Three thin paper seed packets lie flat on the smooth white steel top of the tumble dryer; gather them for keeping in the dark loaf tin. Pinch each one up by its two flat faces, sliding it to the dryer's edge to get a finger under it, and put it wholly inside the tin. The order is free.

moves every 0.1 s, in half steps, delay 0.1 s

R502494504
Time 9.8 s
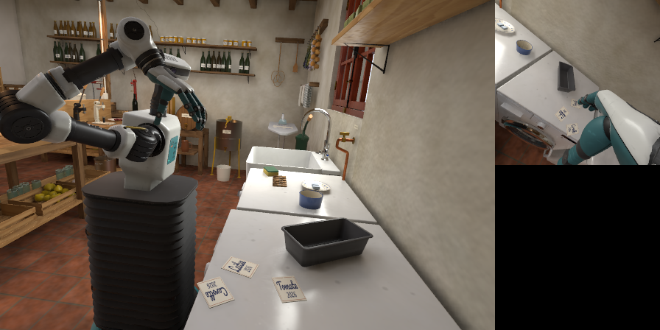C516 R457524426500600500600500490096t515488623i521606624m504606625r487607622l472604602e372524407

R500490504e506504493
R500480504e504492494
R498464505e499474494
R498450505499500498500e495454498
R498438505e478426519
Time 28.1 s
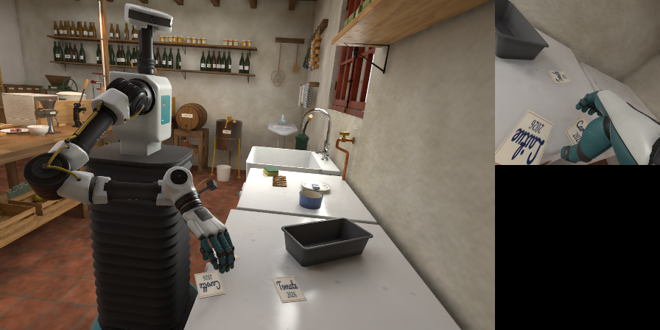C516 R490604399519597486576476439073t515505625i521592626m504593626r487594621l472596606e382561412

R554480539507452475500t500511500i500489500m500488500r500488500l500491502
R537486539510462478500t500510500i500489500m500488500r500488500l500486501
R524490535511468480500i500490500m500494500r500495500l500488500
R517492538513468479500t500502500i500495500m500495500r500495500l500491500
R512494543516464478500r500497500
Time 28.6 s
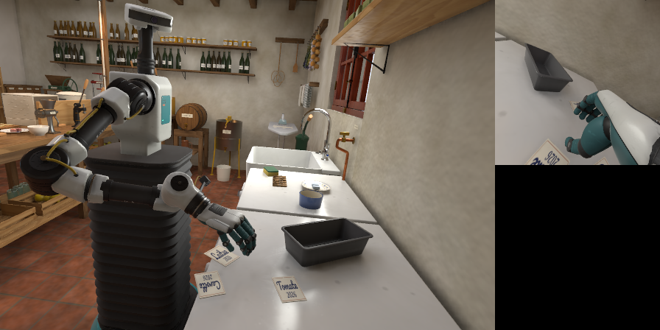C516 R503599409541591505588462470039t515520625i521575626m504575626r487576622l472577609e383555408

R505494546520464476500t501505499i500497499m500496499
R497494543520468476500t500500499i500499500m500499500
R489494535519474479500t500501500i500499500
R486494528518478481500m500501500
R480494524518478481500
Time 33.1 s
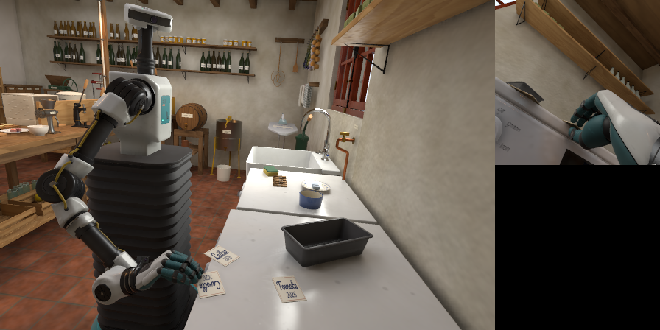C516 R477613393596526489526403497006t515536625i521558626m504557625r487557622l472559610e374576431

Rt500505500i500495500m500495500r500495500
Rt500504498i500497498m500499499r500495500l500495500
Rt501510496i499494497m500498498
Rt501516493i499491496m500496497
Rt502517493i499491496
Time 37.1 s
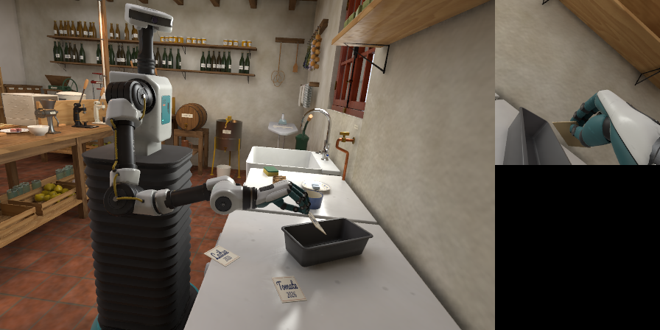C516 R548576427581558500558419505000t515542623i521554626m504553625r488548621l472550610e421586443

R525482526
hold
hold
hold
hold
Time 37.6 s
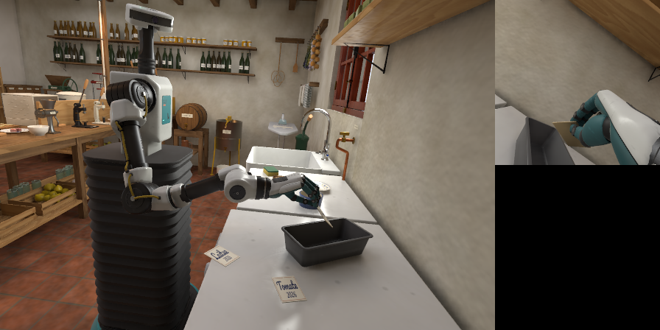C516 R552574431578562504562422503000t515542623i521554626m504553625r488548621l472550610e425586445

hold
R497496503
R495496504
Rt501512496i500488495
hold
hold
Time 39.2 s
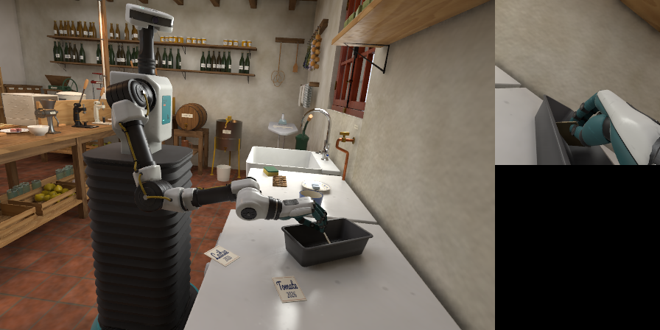C516 R560593432571570504570429504000t516541624i521553626m504553625r488548621l472550610e433585451

hold
R499500503t501506498i499494498m500497499
R498502501t501500500i500499500m500499500
R496498502t500498500i500502500m500502500r500502500l500502500
R494492501t500496500i500504500m500504500r500505500l500505500
R492488501t500490500i500512500m500511500r500517500l500512500
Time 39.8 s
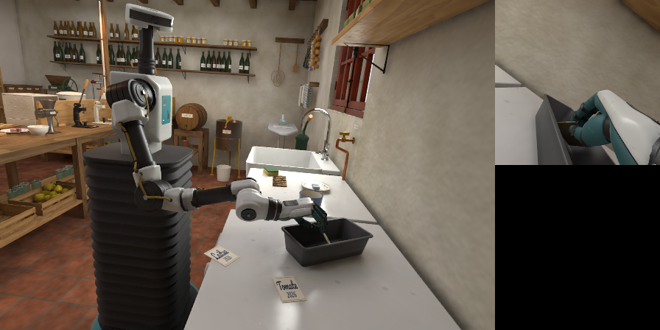C516 R559594432571570504570429504002t516539624i521556626m504555625r488550621l472552610e432585450

R490488502t499487500i500512499m500511500r500516501l500517500
R486484502t499491500i500508499r500511500l500513500
R484478503r500506500
R480470500499500503500t500499500
R480466500r500502500
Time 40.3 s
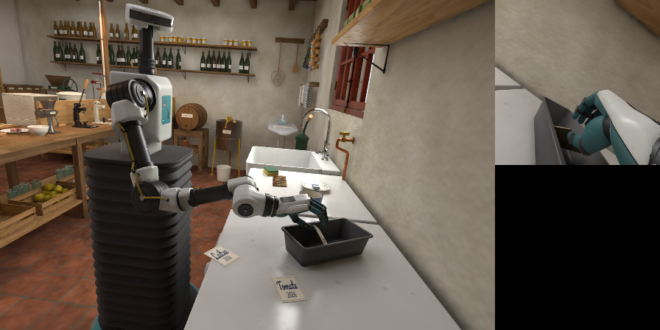C516 R557591432571570504570429504024t515528624i521566625m504566625r487566621l472568610e430586450

R485474500
R493488503
hold
hold
R493466503500498491500t500494500i500506500m500506500r500506500l500506499
R486436504502498484500
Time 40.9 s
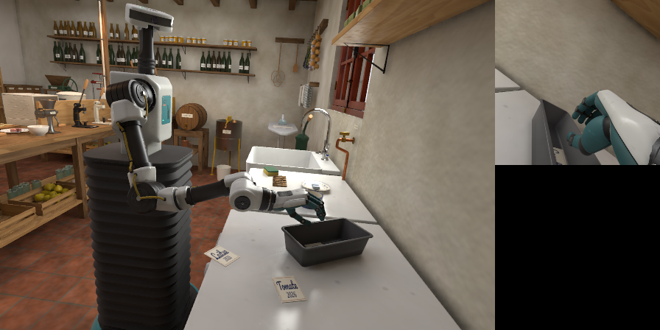C516 R554586432571570504570429504026t515526624i521567625m504567625r487568622l472569610e428586448

R481424502500500480500
R478442501501500482500l500502500
R470476496497502484500
R459508492495506485500
R448530490494506487500
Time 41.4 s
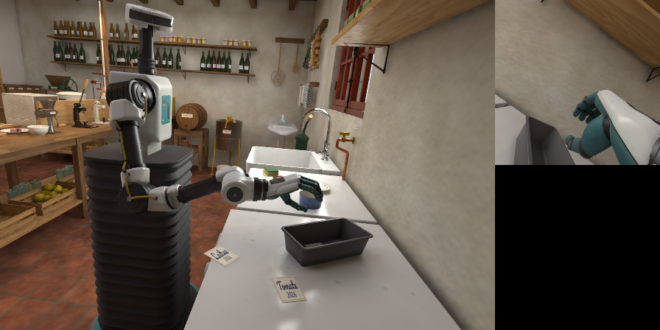C516 R550575431580560504560420504036t515521624i521572625m504572625r487573622l472575609e423586444

R442536493493504488500
R439532496493504488500
R441526500494504485500
R444506503497502477500
R451486504496500471500
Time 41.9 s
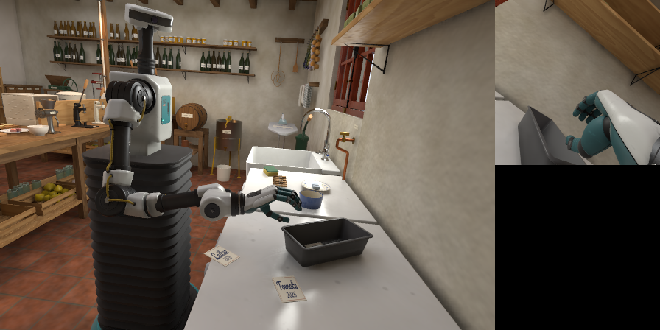C516 R536583428586550497551414506036t515521624i521572625m504572625r487573622l472575609e407588443

R464482503498500475500
R475490502498500486500e468486472
R480498500499500492500e474484474
R482498495499502494500e484496494
R483500496502502495500e492508521
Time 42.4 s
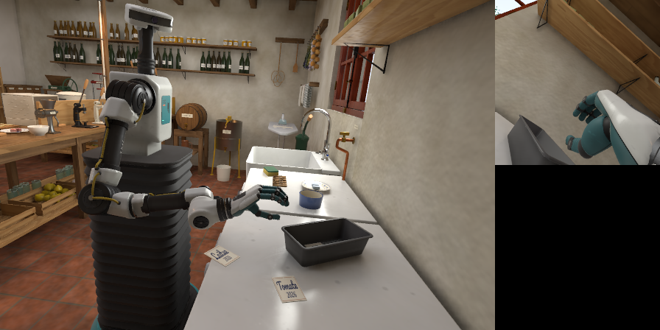C516 R529580428593537497537407507036t515521624i521572625m504572625r487573622l472575609e397586439

R476504510499498494500e489512529
R453518518499496492500
R434530518498496490500
R433528512500496489500
R439522509502498490500
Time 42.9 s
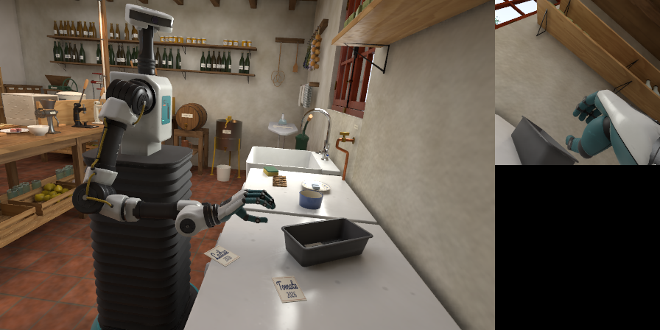C516 R519584430595530498531405508036t515521624i521572625m504572625r487573622l472575609e390587443

R434524509503498488500
R425526509503498486500
R427526508503496488500
R434522505502498490500
R437524501503498492500
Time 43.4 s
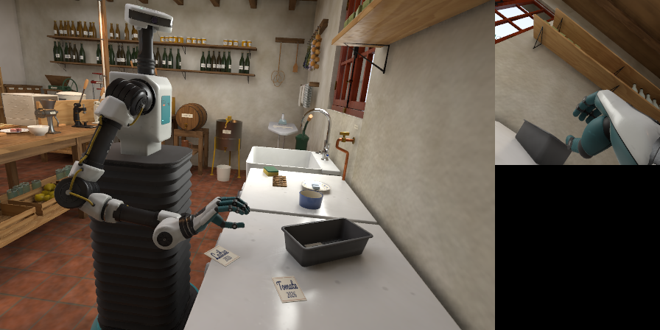C516 R502590431598521501521402506036t515521624i521572625m504572625r487573622l472575609e377584444

R434528498503500492500
R432530495504502494500
R433532492505504496500
R441532491504504498500
R446536487503506501500
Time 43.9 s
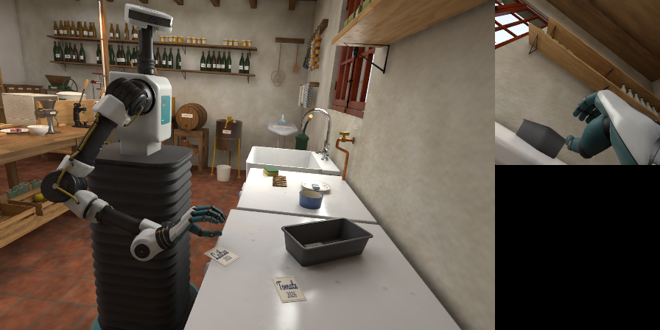C516 R484598429599516500516401502036t515521624i521572625m504572625r487573622l472575609e365580445

R436550473503510507500
R426562465505512511500
R431562462504514514500
R446550467501512513500
R472528482500508509500
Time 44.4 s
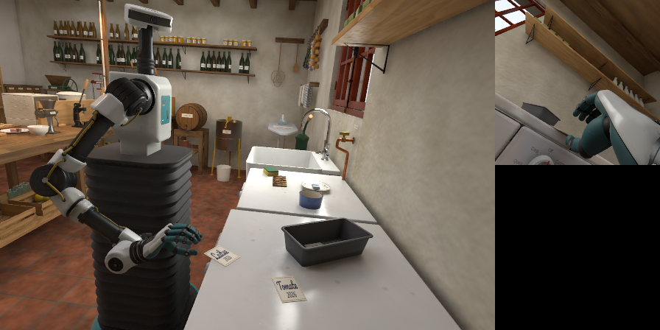C516 R469611421597523492523403497036t515521624i521572625m504572625r487573622l472575609e359576445

R490508493
hold
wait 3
R503498503
R505500502
hold
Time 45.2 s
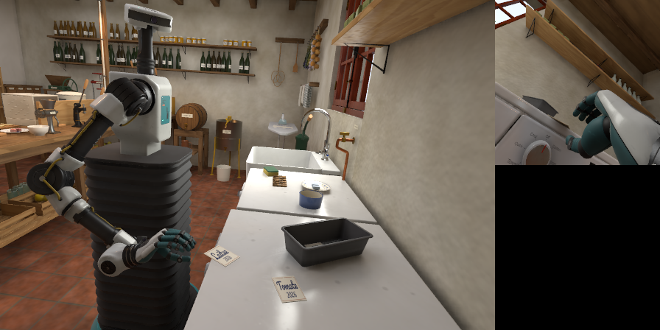C516 R466614419596526490525403497036t515521624i521572625m504572625r487573622l472575609e358575444

hold
hold
R517496499t500505500i500496500m500495500r500495500l500494500
R533496496
R549496496m500495500r500495500
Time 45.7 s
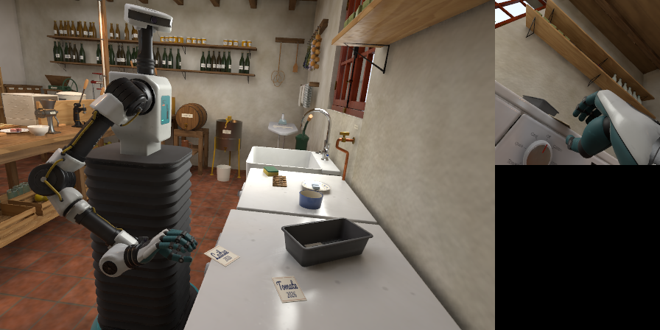C516 R468614419596525490525403497032t515523624i521571625m504570625r487571622l472572609e359575444

R550496495t500504500i500496500m500495500r500495500l500495500
R549496496t500503500m500495500r500495500l500495500
R540496498t500503500i500496500m500495500r500495500l500495500
R526498500t500504500i500496500m500495500r500495500l501495500
Rt500504500i500496500m500495500r500495500l500495500
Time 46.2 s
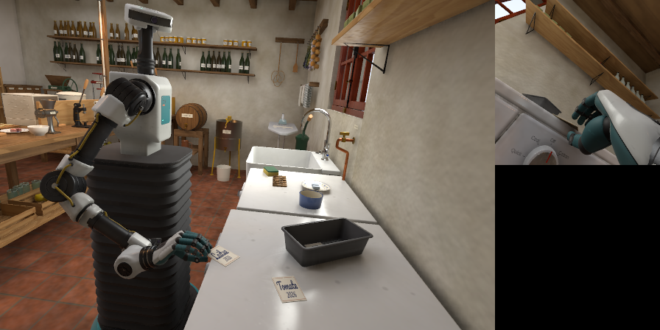C516 R479613418596525490525403497020t515529624i521565625m504562625r487563622l472564609e366580445

Rt500504500i500496500m500495500r500495500l500495500
R501496502t500504500i500496500m500495500r500495500l500495500
Rt500504500i500496500m500495500r500495500l500495500
Rt500504500i500496500m500495500r500495500l500495500
Rt500504500i500496500m500495500r500495500l500496500
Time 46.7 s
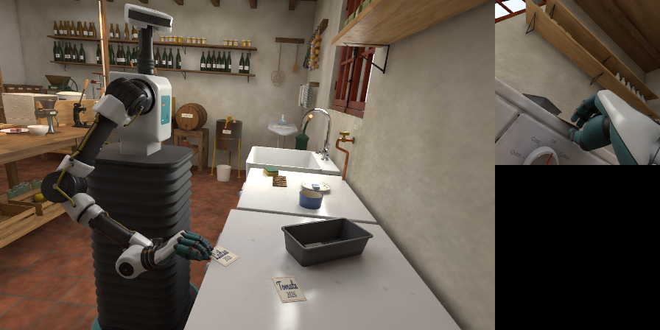C516 R480613418596525490525403497006t515535624i521558625m504554626r487555622l472555609e367581445

Rt500504500i500496500
Rt500501500i500496500m500500499
Rt500499500i500495500m500500499
Rt500502500i500498500m500497499r500497500l500498500
Rt500508498i500498499m500495499r500496500l500497500
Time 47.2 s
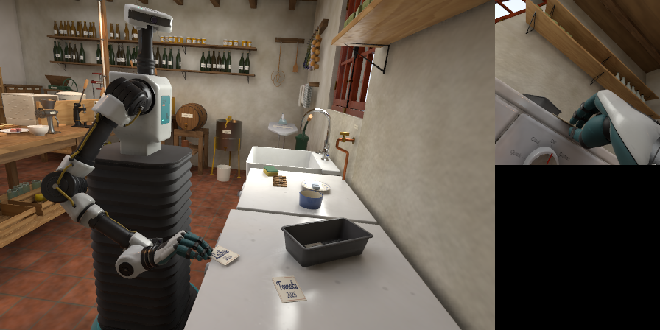C516 R480613418596525490525403497002t515536625i521553626m504553626r487551622l472553609e367581445

Rt501516495i499496497m500494498
R501492502t502518493i499493497m500493497
R499480503501500502500i499492497
R508458499m501492496l501499500
R525436491500502500500t501514495i499491496
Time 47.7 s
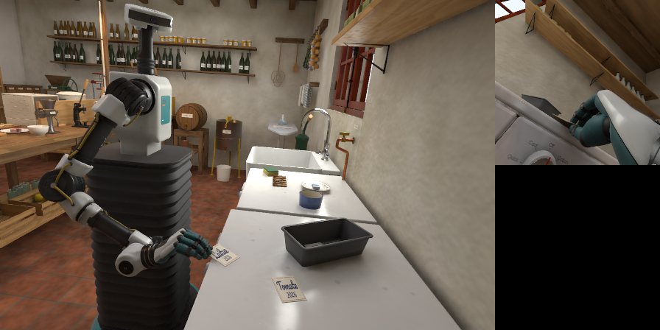C516 R480610418596526490526403497000t516541624i521554625m504552626r487547622l472550609e365578442

R546422491497498497500
R563422494491490495500i500490496
R566432497486486493500
R556450497486486493500
R549462496487486495500
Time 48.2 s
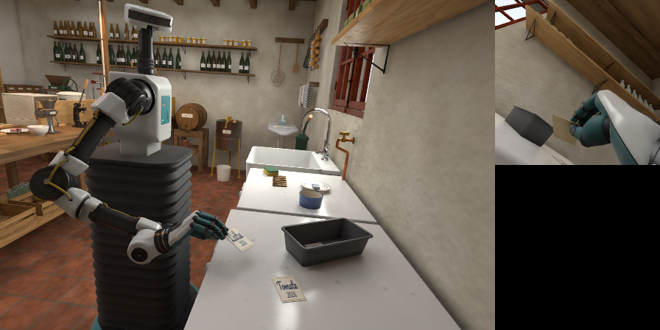C516 R492594416598521495522403506000t516541624i522554625m504552626r487547622l473549609e370575432

R552462495485484496500
R559460494482482495500
R561460495481480495500
R555466496484482498500
R545470498487486499500
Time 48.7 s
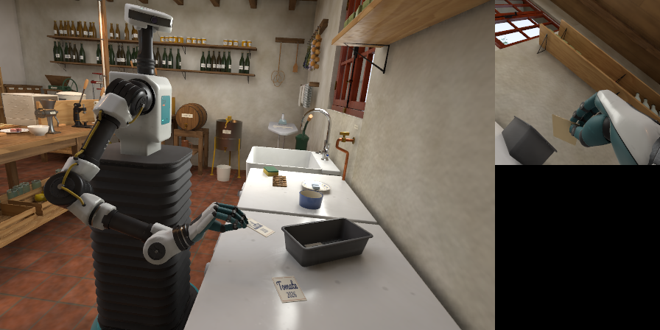C516 R506585415598518507516404522000t516541624i522554625m504552626r487547622l473549609e384577428

R539474500489488500500
R545470498487488501500
R551470497486488504500
R551472497487488506500
R545476498490488507500
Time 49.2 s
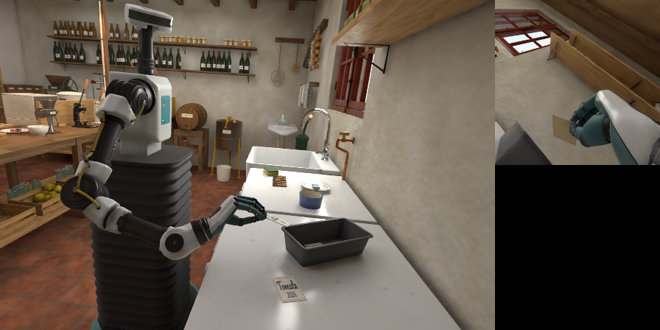C516 R516580415597520514515406532000t516541624i522554625m504552626r487547622l473549609e393578426

R537480499493490505500
R537480499494490507500
R541480499493490510500
R546480500494490511500
R541484499496492511500
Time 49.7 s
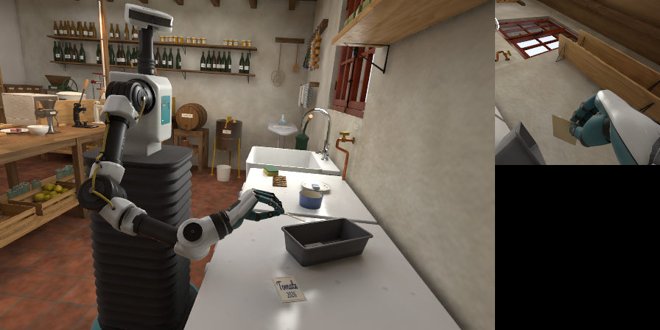C516 R527575415593528522518410540000t516541624i522554625m504552626r487547622l473549609e409577425

R538486501497494512500
R536488502499494512500
R538490503500494515500
R543492503501492517500
R541492504504492518500
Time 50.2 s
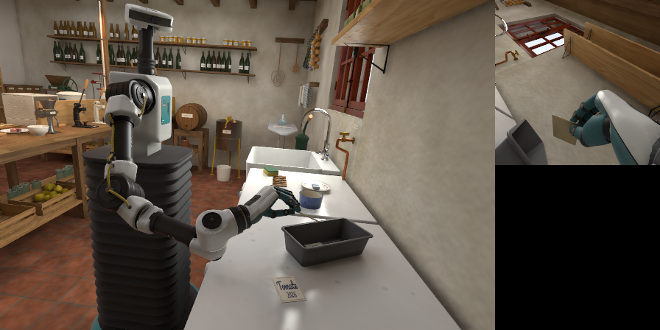C516 R537574415588539527525413542000t516541624i522554625m504552626r487547622l473549609e421575425

R535494504505494515500
R531496506505496517500
R537496510507494521500
R543498514510492524500
R547500519513492529500
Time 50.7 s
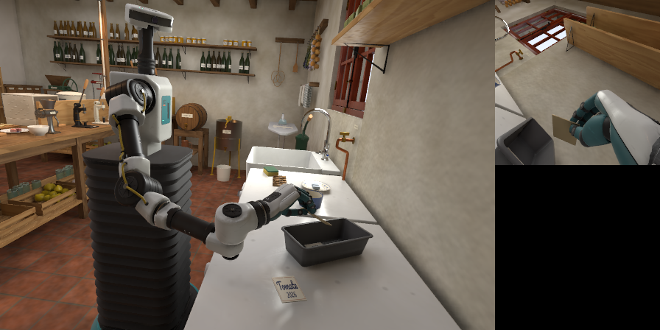C516 R545574417580549533536415540000t516541624i522554625m504552626r487547622l473549609e430572426

R545502522515492529500
R539500524515494529500
R527498521511496521500
hold
R500496504
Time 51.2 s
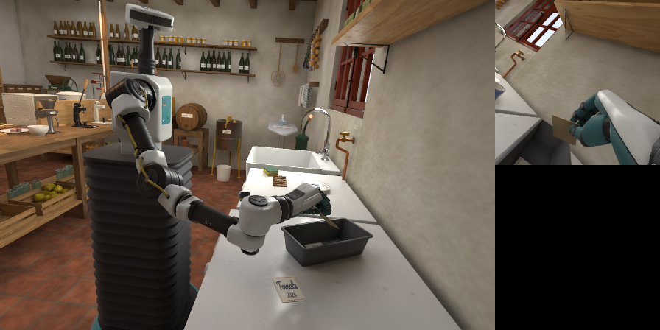C516 R554576422566561543552421533000t516541624i522554625m504552626r487547622l473549609e444566429

R496496502498500501500
hold
hold
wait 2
R495494502
hold
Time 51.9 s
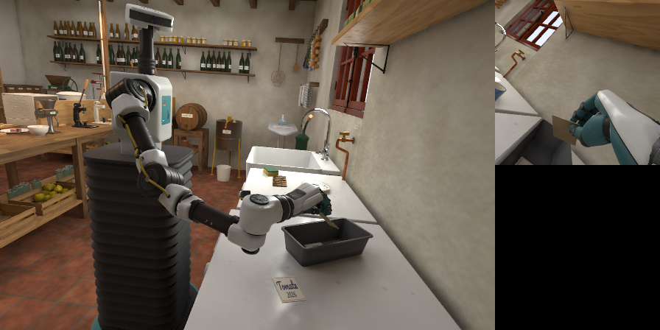C516 R554576422566562543552421533000t516541624i522554625m504552626r487547622l473549609e445566429

R495494502
hold
hold
hold
R509522505497500503500
R518546507494502507500
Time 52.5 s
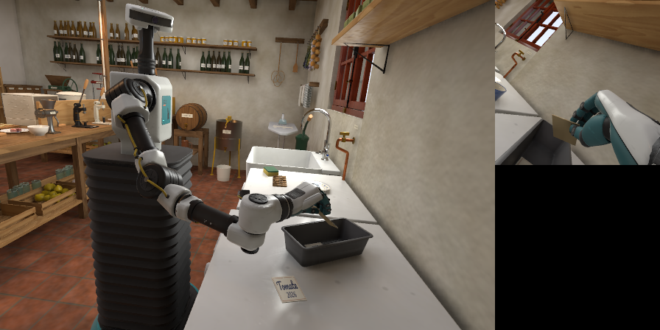C516 R554575422566562543552421533000t516541624i522554625m504552626r487547622l473549609e444566429

R526562515493502510500
R526562519493500510500
R521558523493498510500
R516550526493498510500
R506530519
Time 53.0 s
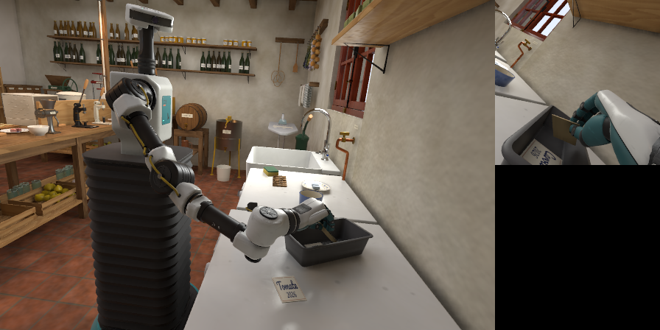C516 R560591425561569540558427537000t516541624i522554625m504552626r487547622l473549609e454562434

hold
hold
hold
hold
R499498503t500506498i499495498m500496498
R499500503t500501500i500499500m500499500
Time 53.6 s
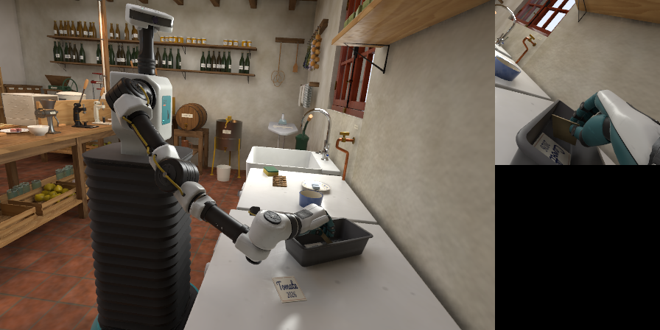C516 R560594427559570539559429539000t516541624i522554625m504552626r487547622l473549609e454562435

R496498502t500498500i500502500m500502500r500502500l500502500
R494494501t500496500i500504500m500504500r500505500l500505500
R491490500t500489500i500512500m500513499r499520502l499515501
R490486498t499485500i500513500m500513499r500519500l500519500
R487482495t499490500i500509500m500511499r500514500l500514500
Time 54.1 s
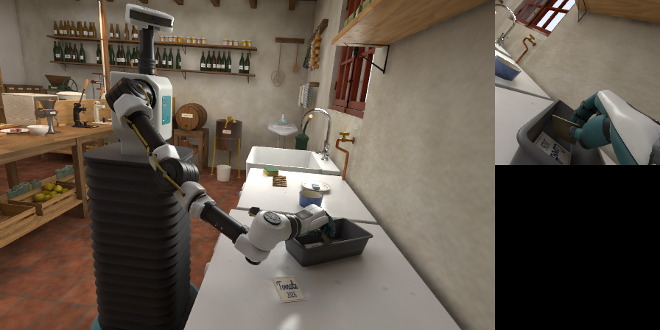C516 R560594426559570539559429538007t516536624i522558625m504557626r487554622l473555609e454563435

R484480494r501505499
R482474493i499500500l500502500
R482468493l500501500
R481448491502500495500
R482430493506500489500
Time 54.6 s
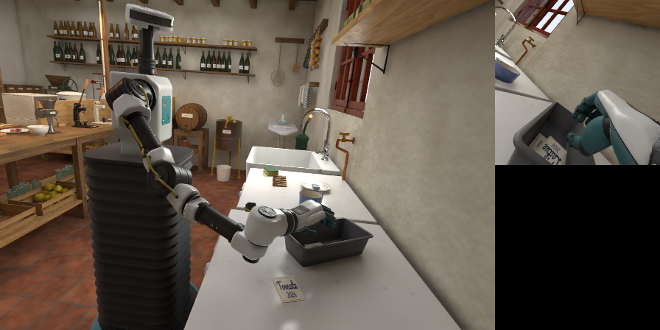C516 R556589424560570539559429539027t515526624i521567625m504568625r488568622l472569609e448565431

R482426495509500485500
R485436496511500484500
R490460498
hold
hold
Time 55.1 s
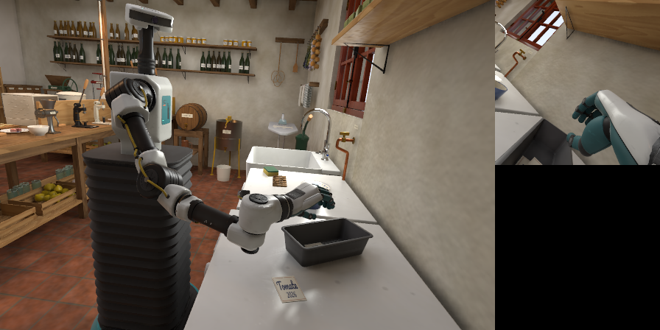C516 R554575422566562543552421534027t515526624i521567625m504568625r488568622l472569609e444566429

hold
hold
R497496503i500501500
Rt515505501i501511501m500505502r500501500
Rt539524492i502535498m499522505r499512502l499505500
Rt550544477i504558486m500555498r497541499l495515499
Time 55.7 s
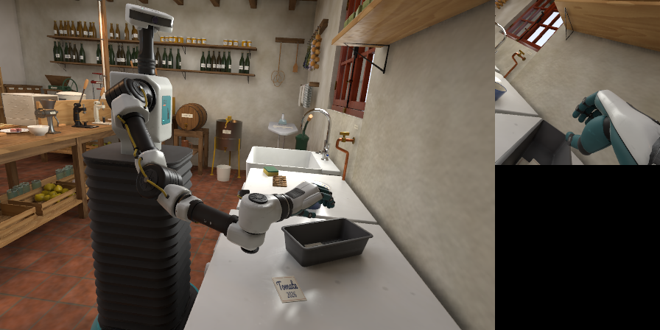C516 R554575422566562543552421534029t523528625i521573626m504571626r488569622l472570609e444566429

Rt537558461i505558476m500568485r496557490l490535490
Rt504559455i503539477m501559475r496562474l490543481
Rt493538469i502519484m501532479l493533482
Rt486519485i501509491m500513488r499517485l498516488
Rt492505499m500505494r500504495l499507493
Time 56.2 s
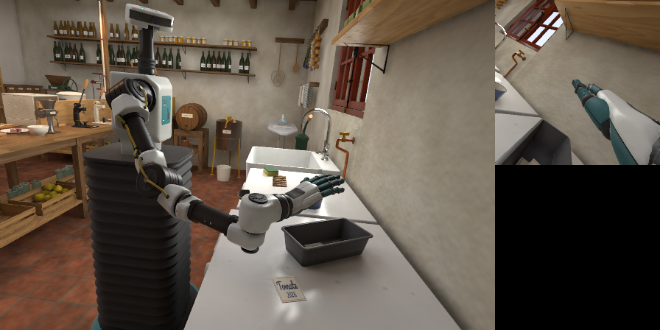C516 R554575422566562543552421534029t561602574i526641599m504650606r483643600l461618591e444566429

R502498504501502497500t495502500r500502498l499505494
R518508516503514492500
R536518528505528487500
R541524530506540484500t501500500
R537520519507544486500t500500501
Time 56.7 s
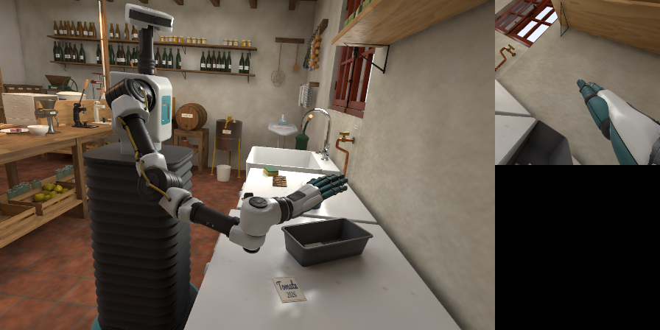C516 R559578425574557536551418525029t555604574i527643597m504653602r483645598l460623585e443570432

R523516503507540490500
R516508493505536496500t500499500
R510504483504534498500t499500500
R505502476504534500500
R499502468505538502500t500501500
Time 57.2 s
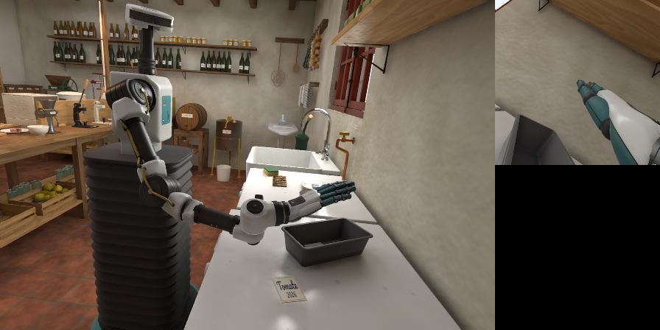C516 R565581422585551511552414503030t555604575i527643597m504653602r483645598l460623585e440579443

R495504463505538507500
R493504464504534509500
R489502465504530509500t499501500
R482506460507532512500t496501500
R476508450507536516500t497501500
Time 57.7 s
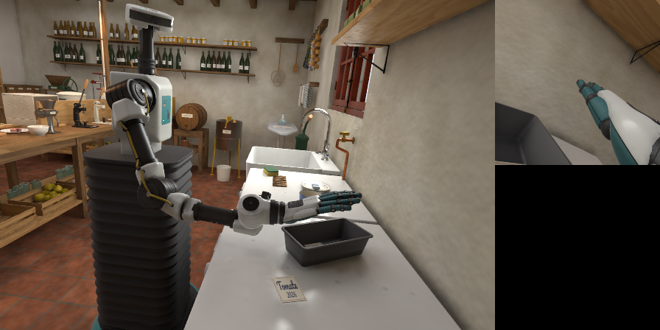C516 R563584411581558490556419483029t555604574i527643597m504653602r483645598l460623585e437582446

R474510450508534518500t501500500
R473510457508530518500
R467518460511528526500
R459524457512530532500t501500500
R455530463513526534500
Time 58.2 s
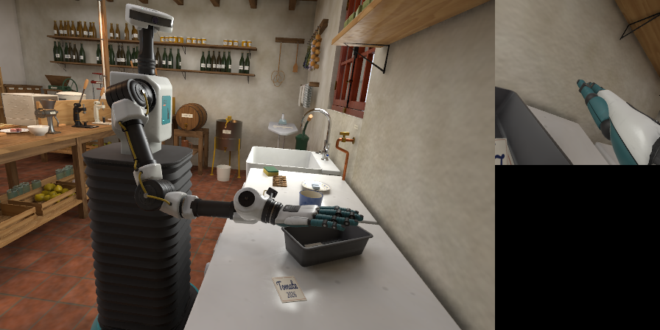C516 R556589400567571477562430464029t556604574i527643597m504653602r483645598l460623585e435583446

R454530470512522532500t501500500
R451534478514518533500
R444540483517516538500t499500500
R433552492521514548500t501500500
R422560501526510554500t499500500
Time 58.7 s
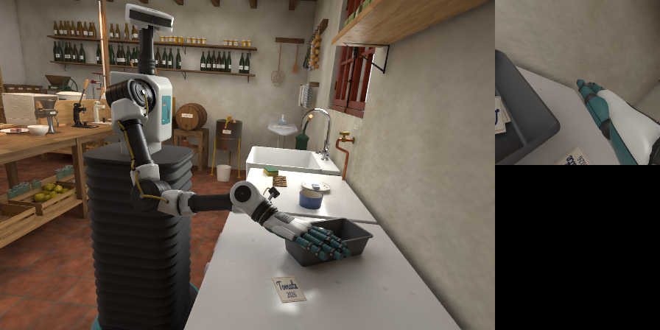C516 R543599393538590478572456445029t556604574i527643597m504653602r483645598l460623585e433582443

R423554510525506552500
R432540514522502545500
R460522513513500529500
R482506508
hold
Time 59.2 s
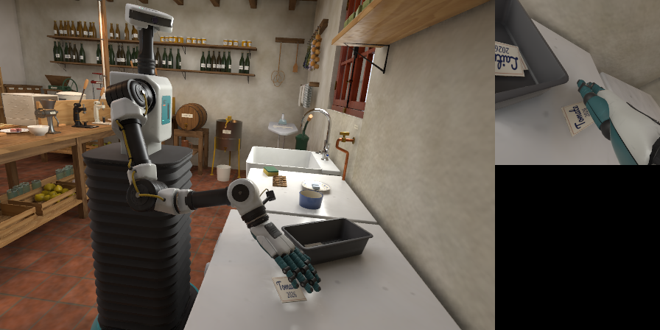C516 R527611395504600493579492439029t555604574i527643597m504653602r483645598l460623585e432581440

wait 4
R500496500
hold
hold
R498496501
hold
hold
R499510503
